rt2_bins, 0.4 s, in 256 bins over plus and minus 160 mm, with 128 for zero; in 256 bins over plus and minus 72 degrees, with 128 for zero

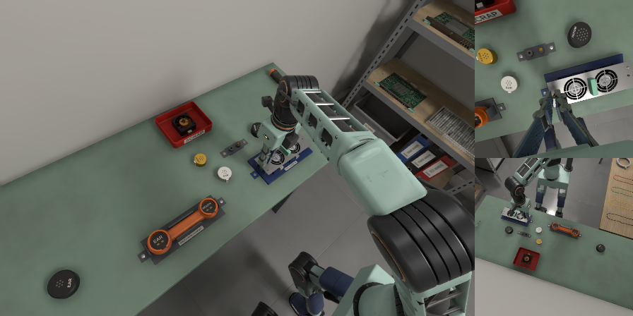R 515 -90 68, 0 -1 -100, -12 -99 1, 8. Base. Camera 366 335 722, 27 -47 -84, -71 -68 15

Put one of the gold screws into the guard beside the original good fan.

0 128 128 123 128 128 128 254 128 128 128
